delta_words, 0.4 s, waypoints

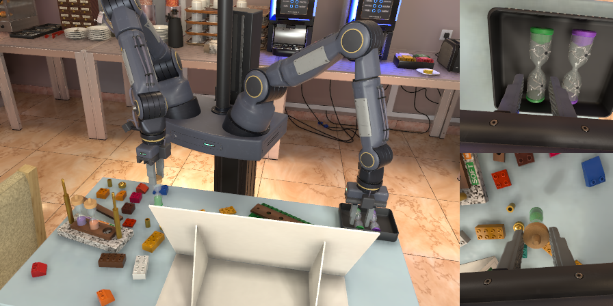R -197 596 929, 0 100 0, 36 0 93, 32. L 411 710 892, 0 100 0, 98 0 -18, 32. Base. Camera 742, 1 48 88, 100 -3 0

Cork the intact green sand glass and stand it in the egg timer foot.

R left 89 up 3 near 49 tipaway 0 close 32 L left 21 up 41 cw 14 open 27 B500500500
